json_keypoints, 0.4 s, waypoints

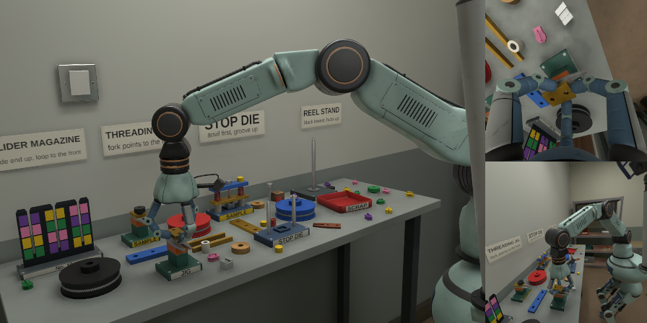R 449 435 80, 3 -1 -100, -33 94 -2, 25, tips 0 -23 132, 13 8 132, -20 12 131. Base. Camera -243 922 414, 70 -69 -20, -71 -70 -4
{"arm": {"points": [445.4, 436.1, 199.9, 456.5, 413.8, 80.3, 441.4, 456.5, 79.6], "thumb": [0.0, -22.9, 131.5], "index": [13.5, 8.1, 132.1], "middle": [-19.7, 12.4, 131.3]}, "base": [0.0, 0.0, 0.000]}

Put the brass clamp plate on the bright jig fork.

{"arm": {"points": [444.2, 435.4, 189.2, 454.2, 420.5, 69.5, 443.7, 450.0, 69.0], "thumb": [0.0, -18.2, 128.9], "index": [8.2, 5.3, 128.8], "middle": [-14.1, 8.1, 127.8]}, "base": [-0.1, 0.1, 0.000]}
